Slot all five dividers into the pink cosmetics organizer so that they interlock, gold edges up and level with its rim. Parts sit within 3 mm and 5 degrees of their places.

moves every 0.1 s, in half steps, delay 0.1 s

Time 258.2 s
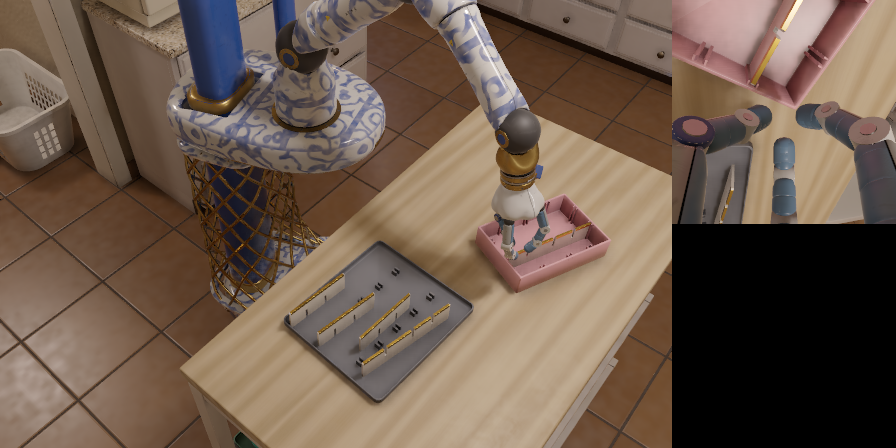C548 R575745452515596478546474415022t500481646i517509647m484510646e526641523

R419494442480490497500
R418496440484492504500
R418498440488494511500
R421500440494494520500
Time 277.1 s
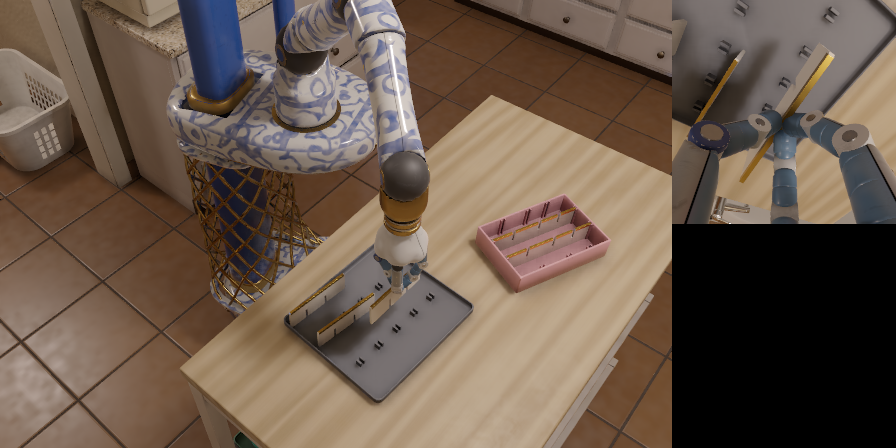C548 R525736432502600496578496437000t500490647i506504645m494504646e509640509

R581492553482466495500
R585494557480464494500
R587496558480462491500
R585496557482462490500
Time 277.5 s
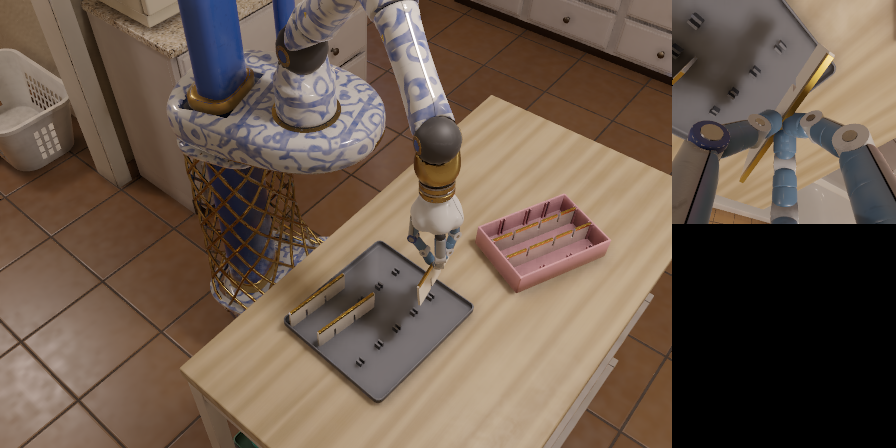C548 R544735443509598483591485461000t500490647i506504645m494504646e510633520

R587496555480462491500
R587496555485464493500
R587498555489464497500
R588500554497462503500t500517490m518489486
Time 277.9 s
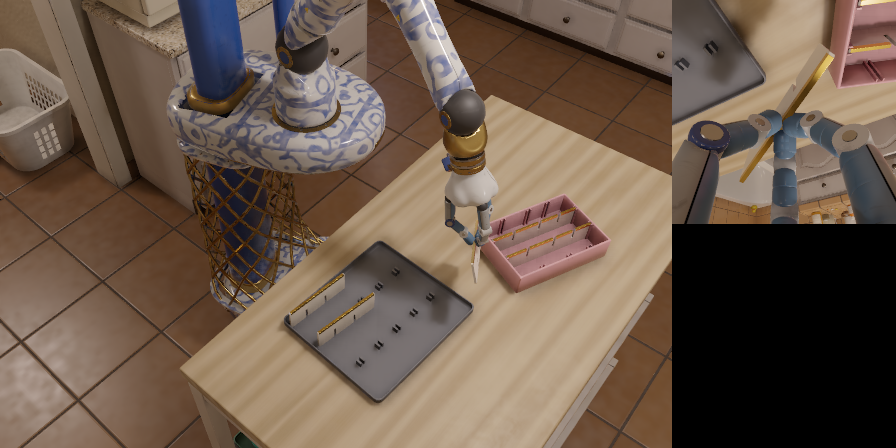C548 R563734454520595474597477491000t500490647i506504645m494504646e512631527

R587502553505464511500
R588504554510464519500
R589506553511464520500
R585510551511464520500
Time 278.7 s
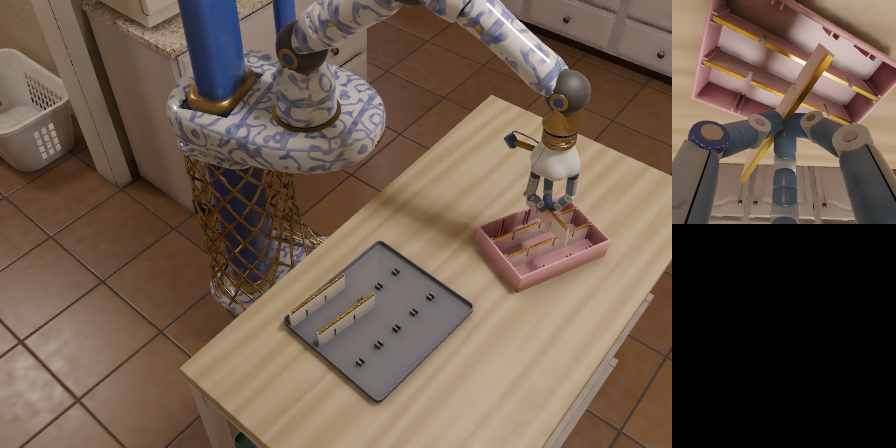C548 R599738476502600495592500539000t500490646i506504645m495504646e536651522

R514514509505494509500
R503508503504498504500
R500504500501500501500
hold
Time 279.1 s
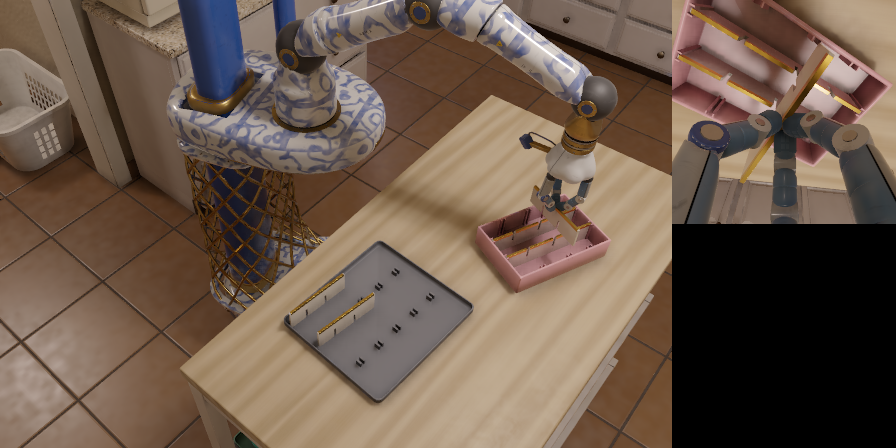C548 R602741478496600499590504543000t500490646i506504645m495504646e539656521

hold
hold
R500500500
R500504500
R500510500
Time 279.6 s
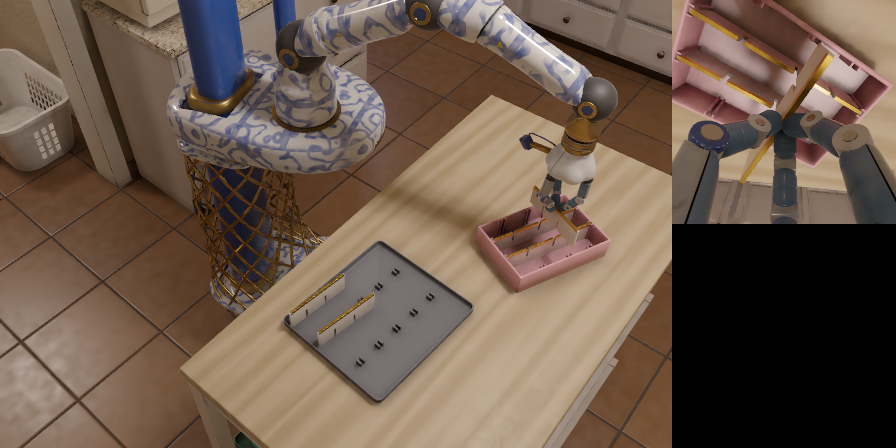C548 R602741478496600499590504543000t500490646i506504645m495504646e539656521

R501514501499500501500
R501516501
R501518501
R500516500501500501500
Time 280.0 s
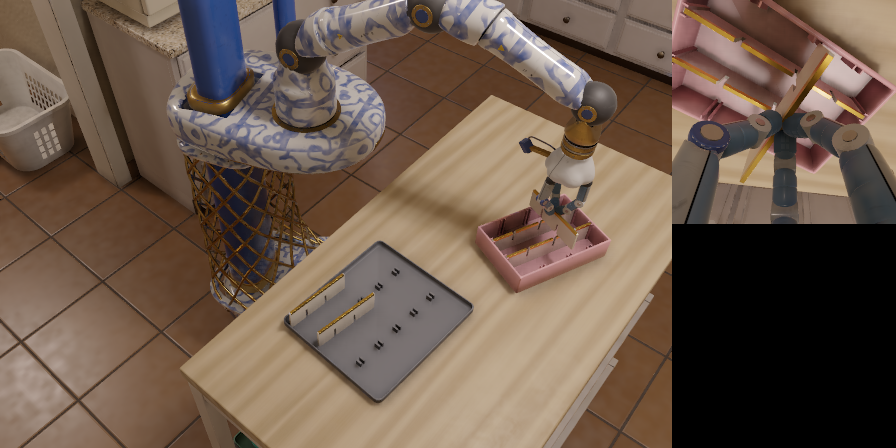C548 R602744478495600498590505543000t500490646i506504645m495504646e540658521

R500514500
R500516500
R499518501
R500520500
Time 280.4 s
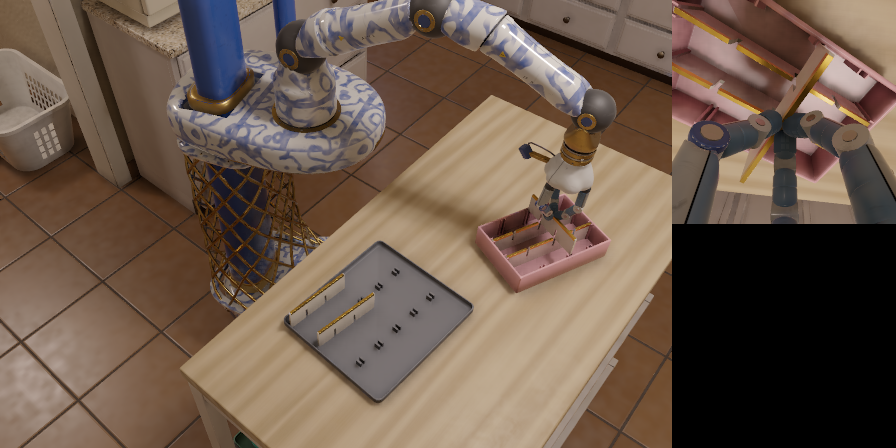C548 R602748478494600499590505543000t500490646i506504645m495504646e541660520

R500524500
R500528500
R500526500
R500522500
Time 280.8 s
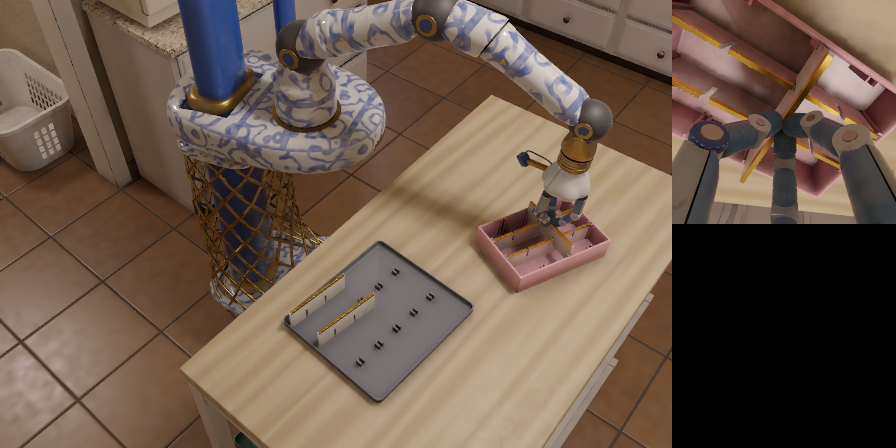C548 R602753478494600499590506543000t500490646i506504645m495504646e542662520

R500518500
R500512500
R500506500
hold
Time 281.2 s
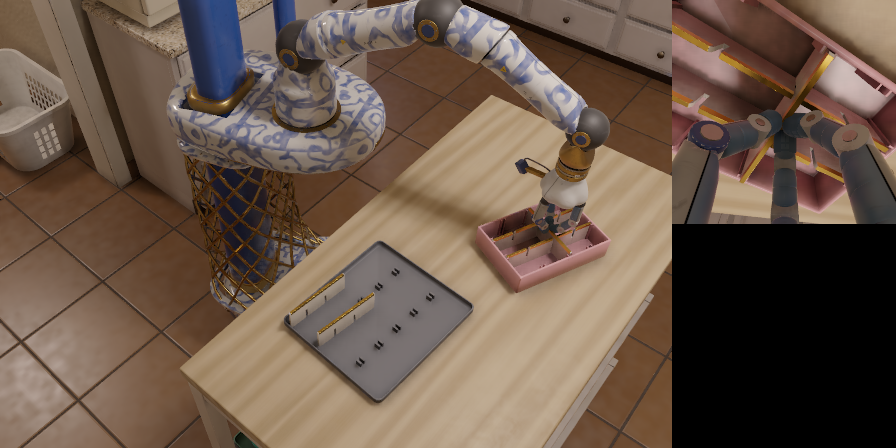C548 R602757478494600499590505543000t500490646i506504645m495504646e543664519

hold
hold
Rt500495499i505502501m495502501
hold
Rt500494499
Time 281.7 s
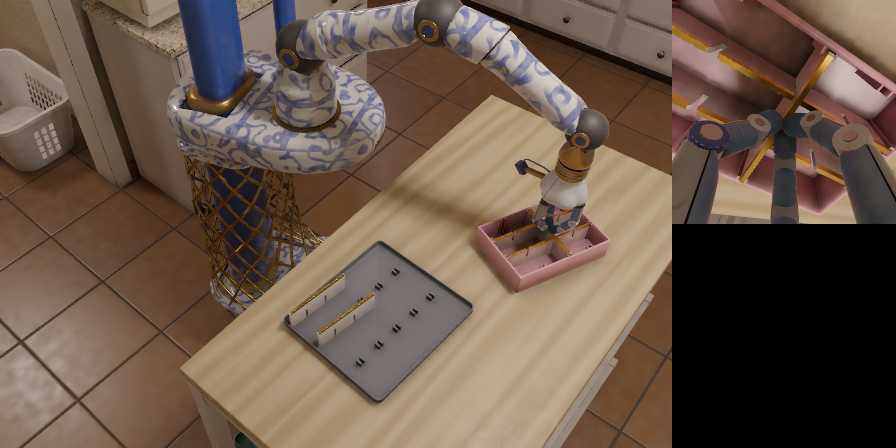C548 R602757478494600499590505543004t500487646i507505646m493505646e543664519

Rt500494499
Rt500494501
hold
hold
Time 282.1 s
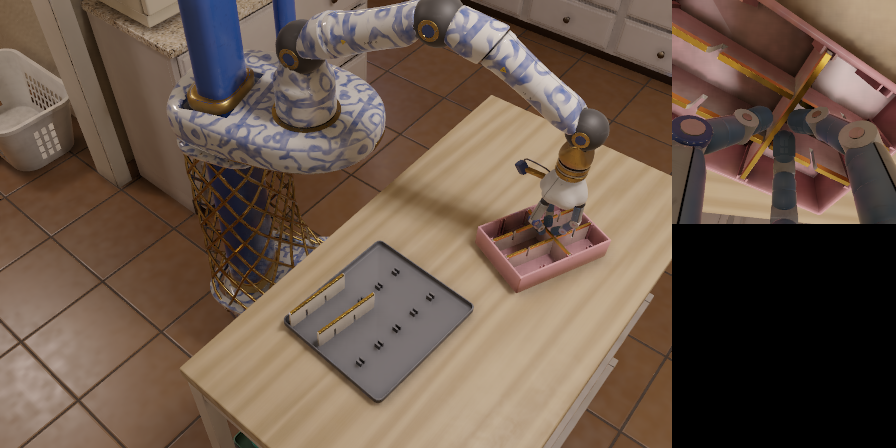C548 R602757478494600499590505543014t500479646i510506646m490506647e543663519

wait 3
R500496500
R501488501
R501478501
R496468499500502500500
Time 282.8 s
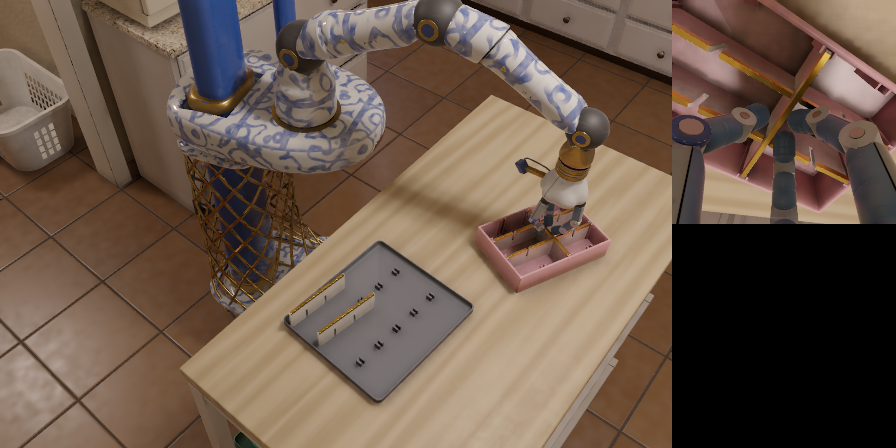C548 R602756478495600499590505543014t500479646i510506646m490506647e542663520

R486462494500506500500
R468464484497514497500
R450472476497520494500
R428484469496528490500
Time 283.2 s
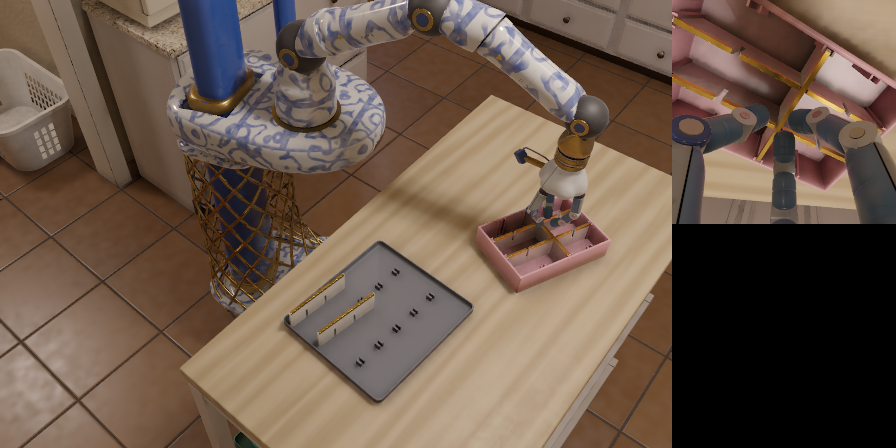C548 R597748476496600498593504536014t500479646i510506646m490506647e537654520

R413494459492534486500
R405498456490538484500e443438510
R403498457490538484500e446446510
R405498456490536484500e446454505
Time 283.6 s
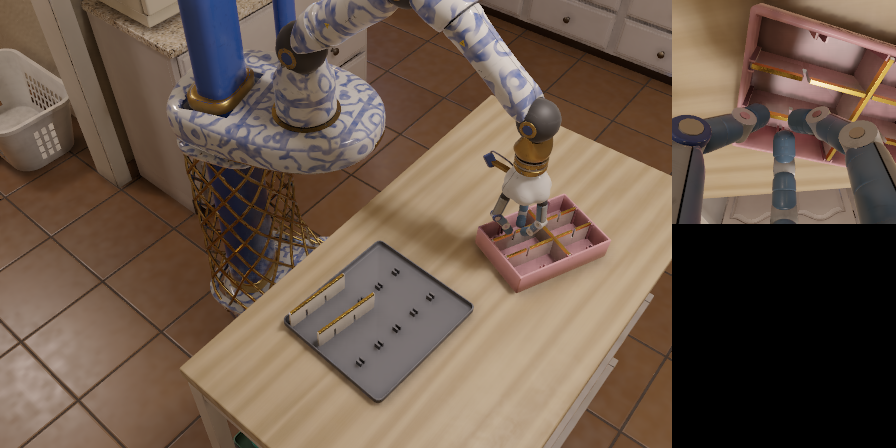C548 R578747467506599491599495511014t500479646i510506646m490506647e524641522

R405496456490536484500
R403496457492538486500
R403498457493538490500
R405500456497538494500
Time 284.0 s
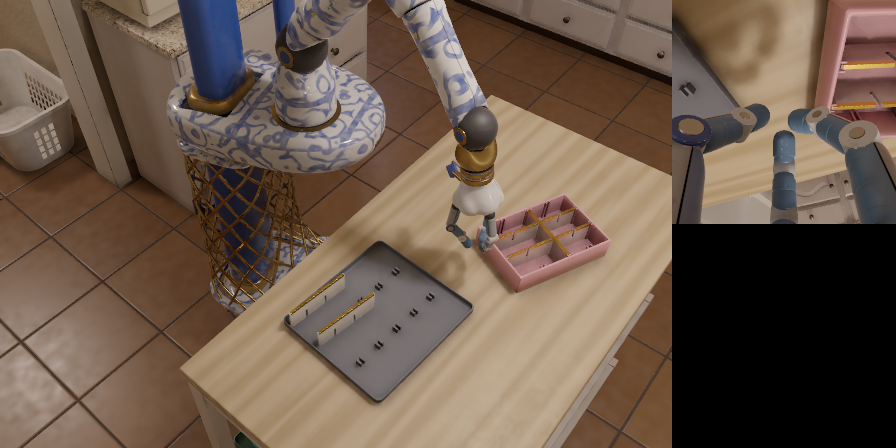C548 R557746458514597482597483483014t500479646i510506646m490506647e513633522

R406500454503538497500
R406500454507538502500
R406502454513538504500
R408502453517538506500
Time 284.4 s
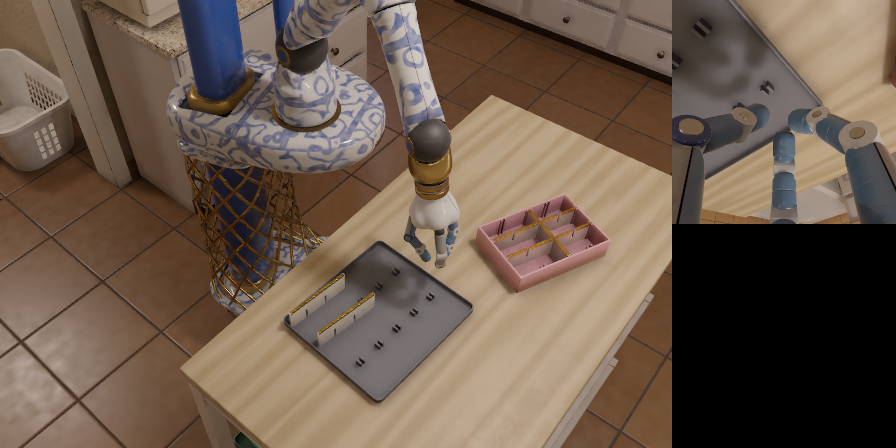C548 R536747448510598481588483456014t500479646i510506646m490506647e508633517

R408502453517536506500
R410506456515536505500
R420508460515532505500
R436510468513526504500
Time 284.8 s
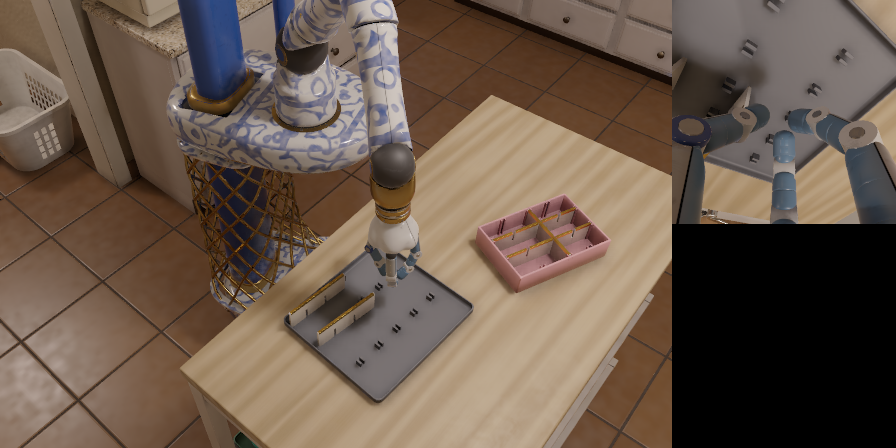C548 R516748439503600492572492431014t500479646i510506646m490506647e504638508

R457514478510518504500
R475512488508510503500
R490510496504504501500
R499506499
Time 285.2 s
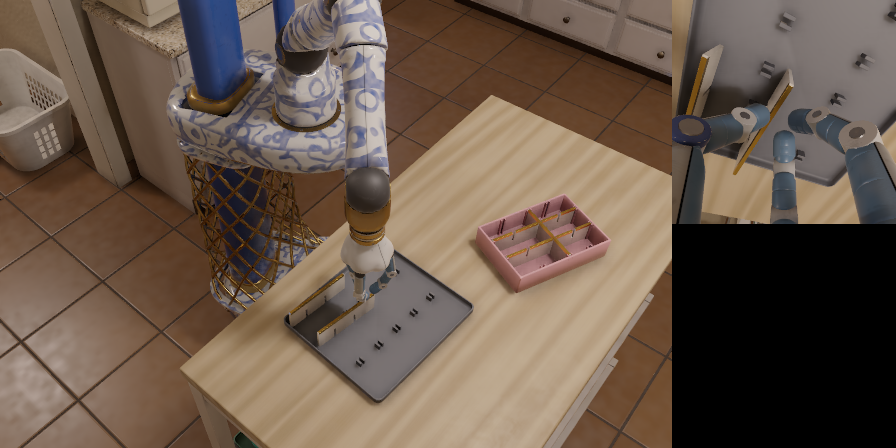C548 R507750435500600500564500423014t500479646i510506646m490506647e504642503

R500502500501500501500
hold
hold
Rt500502500i506503500m494503500
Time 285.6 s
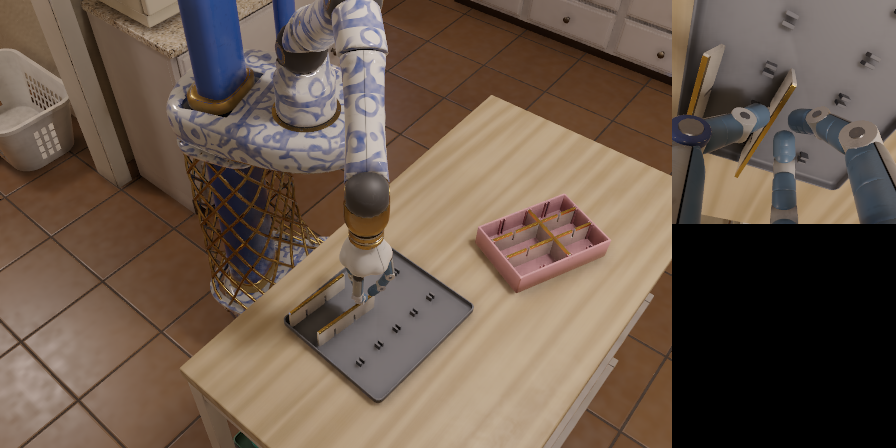C548 R507751435499600500564501423014t500479646i510506646m490506647e504643502

R501500501
Rm495503500
hold
hold
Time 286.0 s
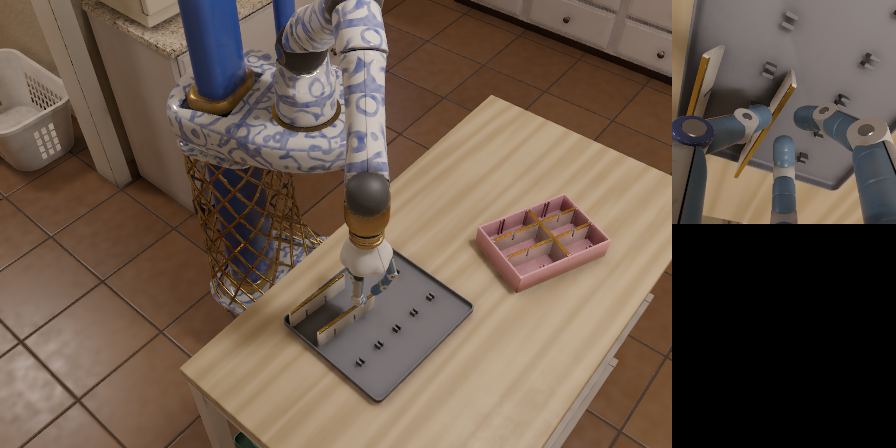C548 R507751435499600500564500423021t500481646i516509646m484509647e504643503

R500502500
R500504500
R499506501
R499508501
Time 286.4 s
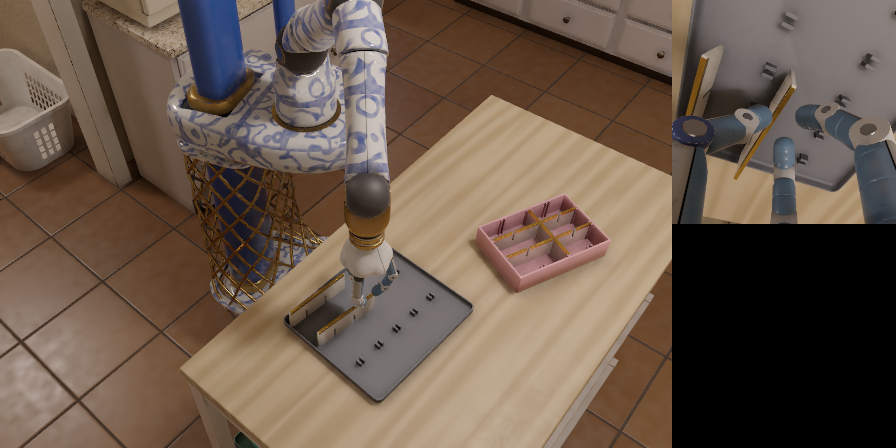C548 R507752435499600500564501423022t500481646i516509646m484510647e504643502

R500510500499500499500
R500514500
R500516500
R500518500
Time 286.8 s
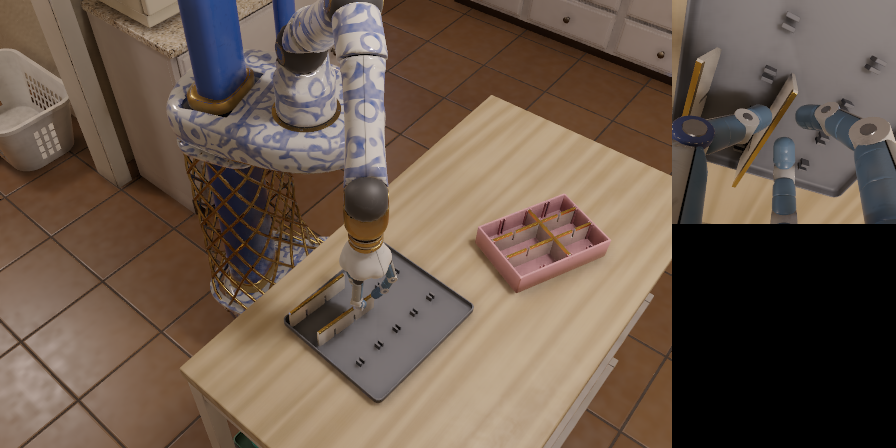C548 R507755435500600500564500423022t500481646i516509646m484510647e504644501

R500516500
R500514500
R500510500
R500506500
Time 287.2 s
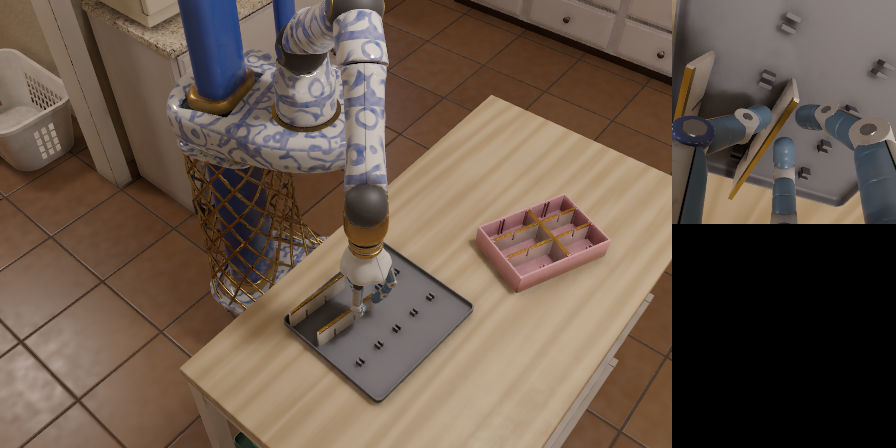C548 R507758435500600500564500423022t500481646i516509646m484510647e504646500

hold
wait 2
Rt500504500i496498500m505497500
hold
Rt500504500i496498500m505497500
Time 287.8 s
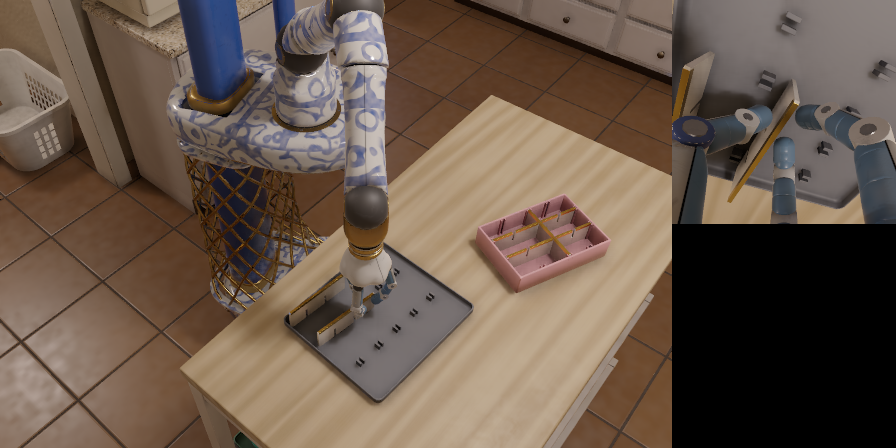C548 R507758435500600500564500423018t500483646i515509647m486508647e504646500

Rt500504500i496498500m505497499
Rt500504500i496498500m505497499
Rt500504500i496497500m505497500
Rt500499500i496497500m502499500
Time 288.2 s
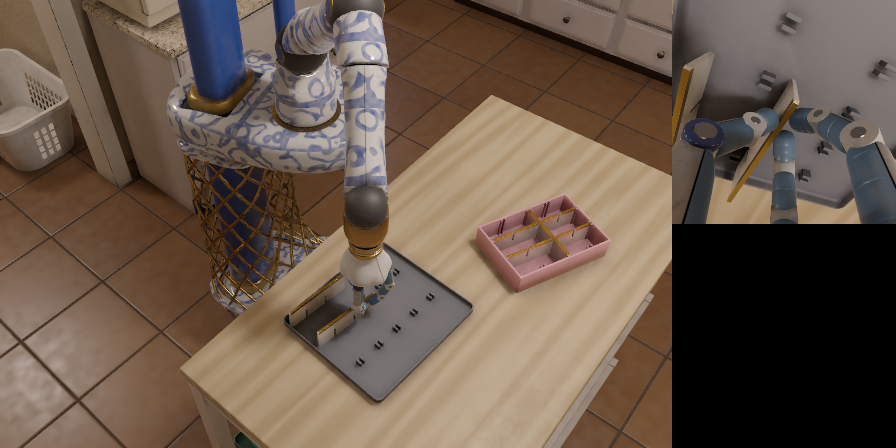C548 R507758435500600500564500423007t500487647i510506647m491505647e504646500

Rt500499500i495497500m499500500
Ri495497500
Rt500505498i496497497m505496497
Rt500511495i489493492m514492492
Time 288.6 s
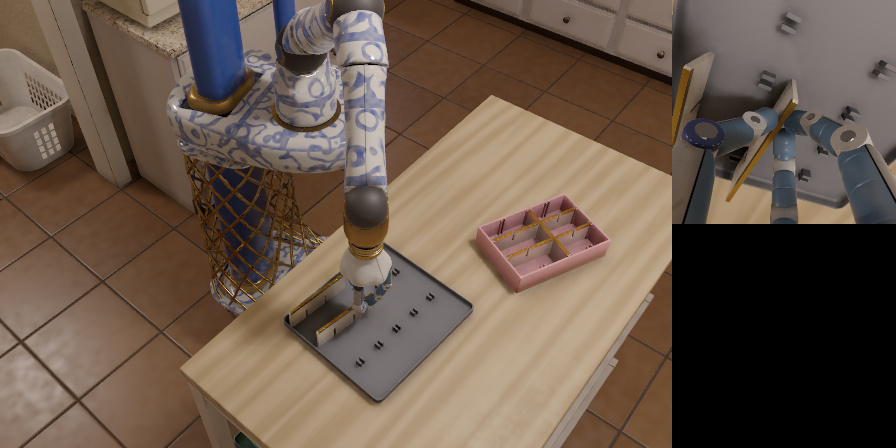C548 R507758435500600500564500423005t500486647i506504648m491505647e504646500

Rt500516491i483490486m520488486
Rt500516491i482489486m520489486
R500500500
Rt500515492
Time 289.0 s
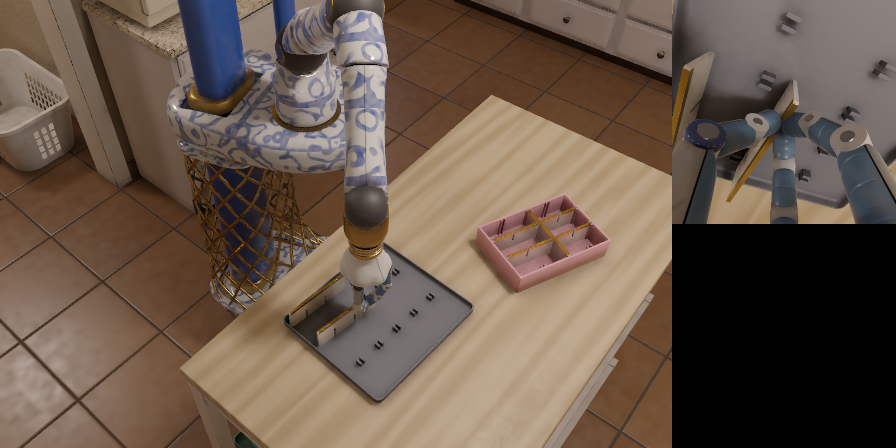C548 R507758435500600500564500423000t500489646i505503646m494503645e504646500

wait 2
R500492500
R500482500
R500464500
R500448500
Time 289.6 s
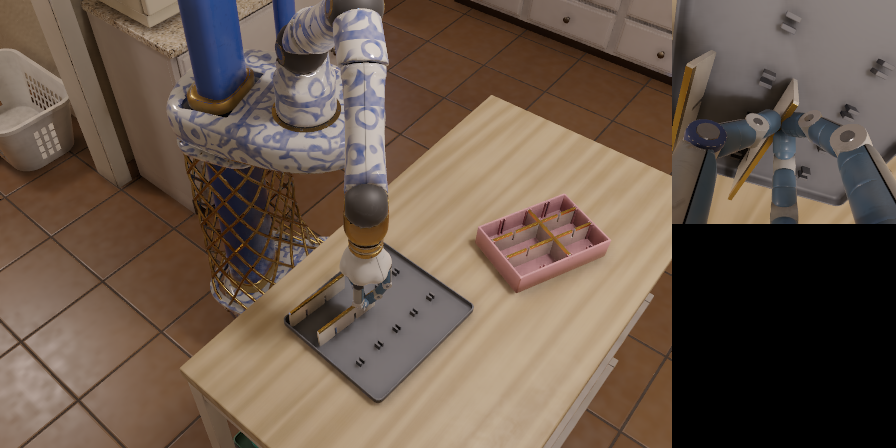C548 R507756435500600500564500423000t500489646i505503646m494504645e504644501

R500436500
R503432500
R513438504500506500500
R524452508499514499500
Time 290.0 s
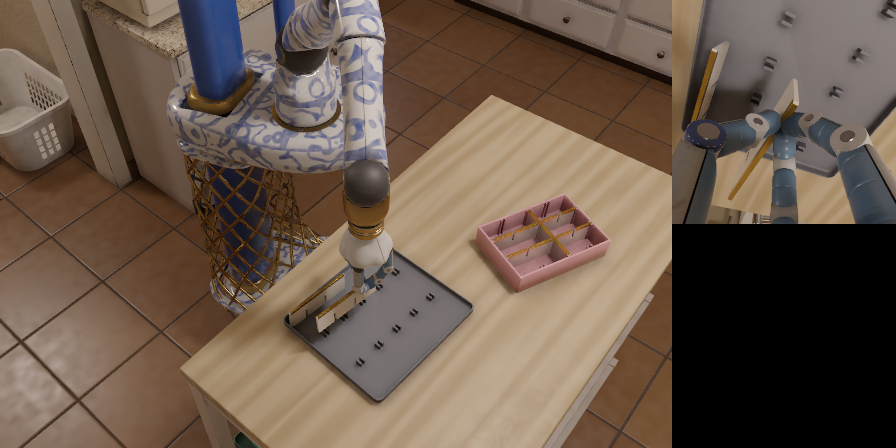C548 R508742435500600499563499422000t500489646i505503646m494504645e503638507

R537470512494524497500
R548484515492530494500
R556494518490534493500
R558498517487538490500e528488537
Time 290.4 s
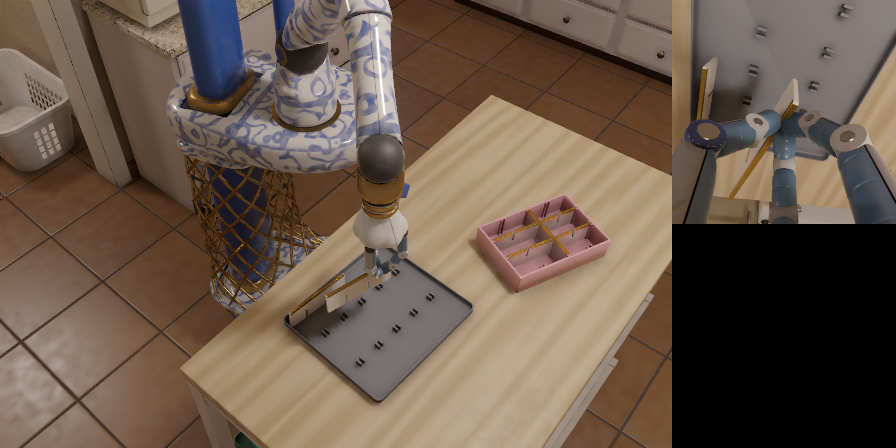C548 R517736438503600494547493412000t500489646i505503646m494504645e506635514

R558498520489538488500e523488539
R559492521488538487500
R558488520489536486500
R559488521490536481500
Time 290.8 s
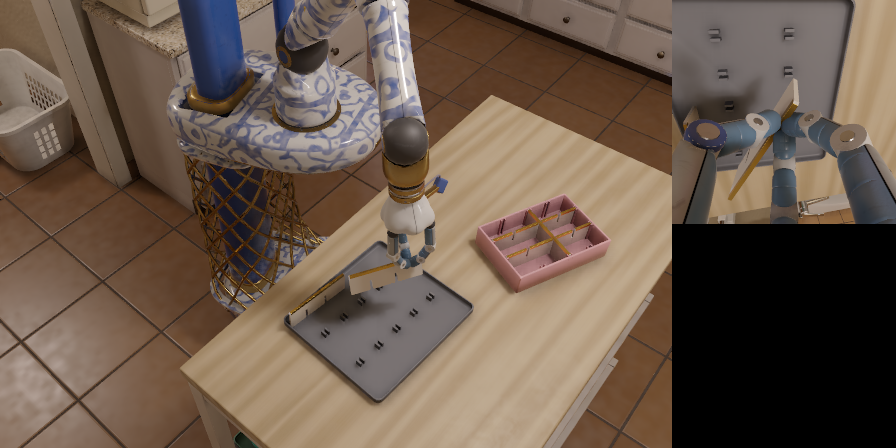C548 R530735442508598483519482403000t500489646i505503646m494504645e511632522

R559486518490536481500
R559484518492536480500
R558482520492534477500
R558482520493534476500
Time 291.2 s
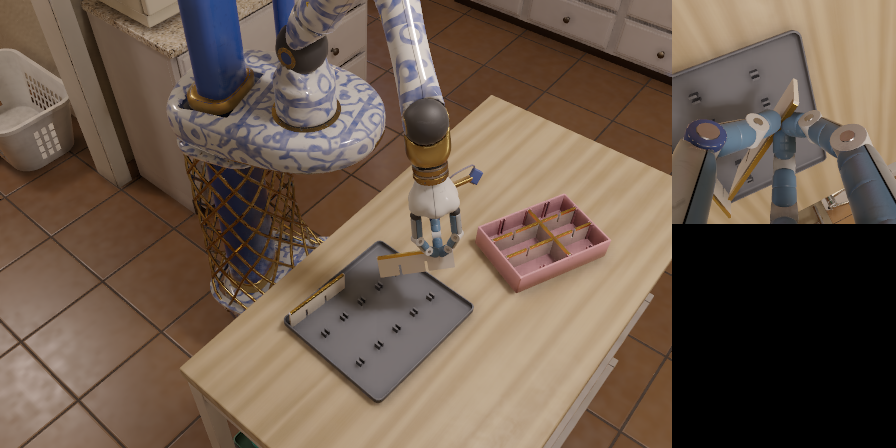C548 R543732445516595473488475404000t500489646i505503646m494504645e512630529

R558484520502534479500
R559488518507534482500
R560494517514534486500
R560498517520534492500
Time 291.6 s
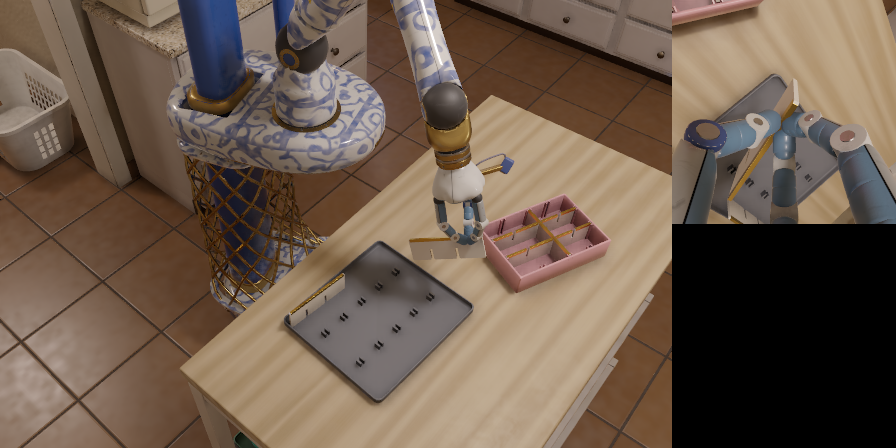C548 R556729449522593470460480410000t500489646i505503646m494504645e517631533

R562504515523534495500
R562508515521534496500
R562512518521534499500
R560514517521534502500
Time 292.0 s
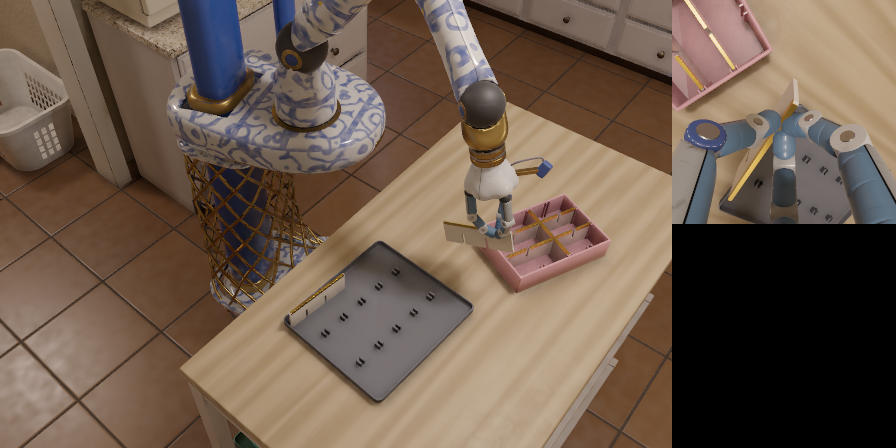C548 R570730453519596480437496422000t500489646i505503646m494504645e528638532

R559518515523536503500
R560520517523536506500
R556522515520534509500
R552526514518532510500
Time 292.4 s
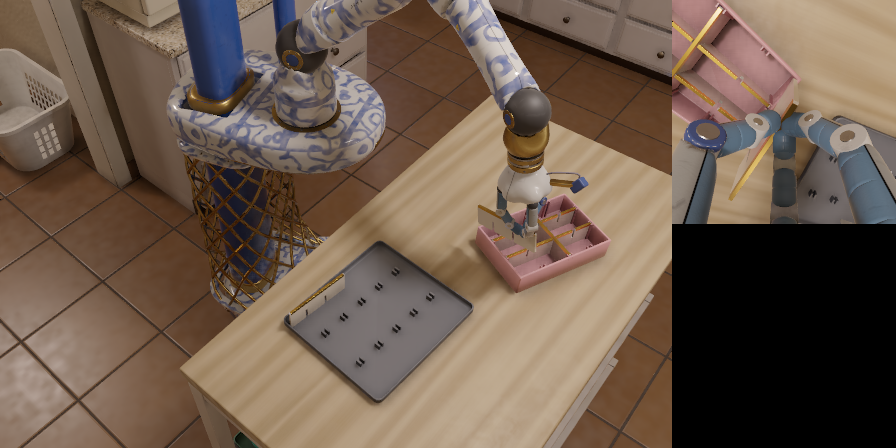C548 R583734456510599492418504442000t500489646i505503646m494504645e539651528

R541528511517524512500
R530526508514516509500
R515520505508510506500
R504514501504504504500
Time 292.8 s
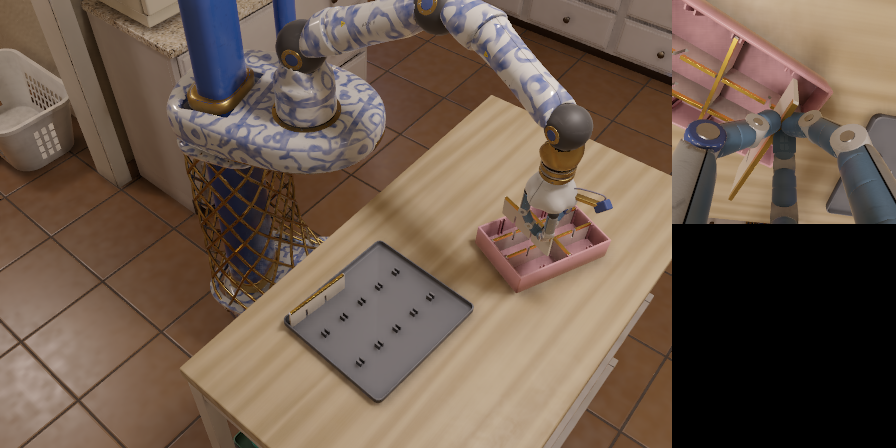C548 R591740459502600502410503457000t500489646i505503646m494504645e544663522

hold
hold
hold
hold
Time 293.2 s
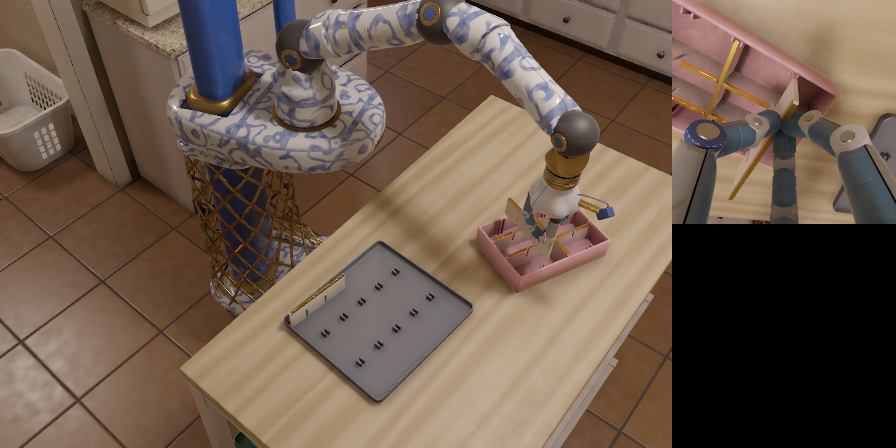C548 R591741459501600503409502458000t500489646i505503646m494504645e544664522

hold
R500502500
R500504500
R499510501503502500500
R496514501
R497516500500502500500
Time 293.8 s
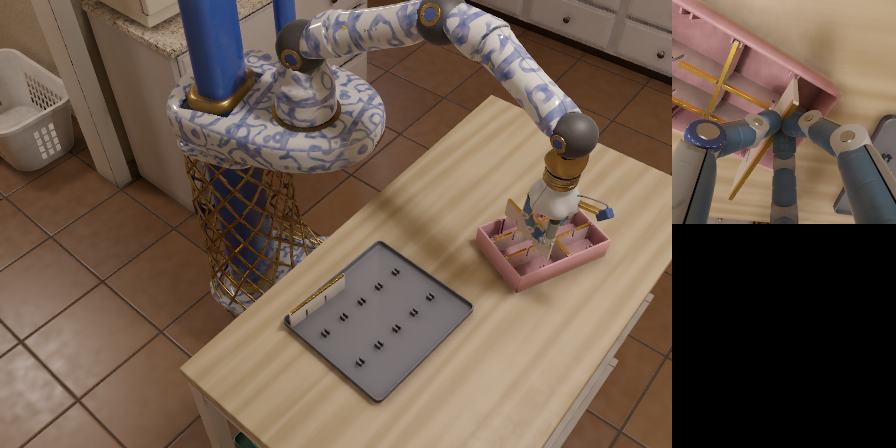C548 R591743459501600504409502459000t500489646i505503646m494504645e544665521

R499518501500502500500
R499516501
R497516500
R499516501
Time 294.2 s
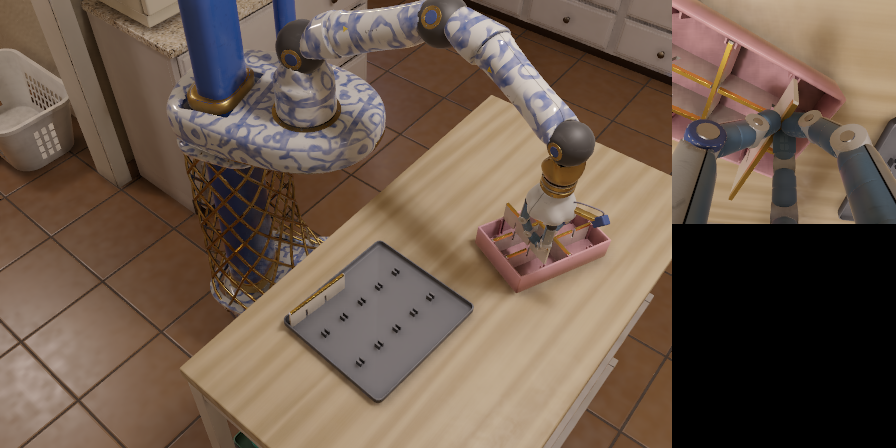C548 R591746459501600504408502460000t500489646i505503646m494504645e545666521

R500518500
R500522500
R500526500
R500528500
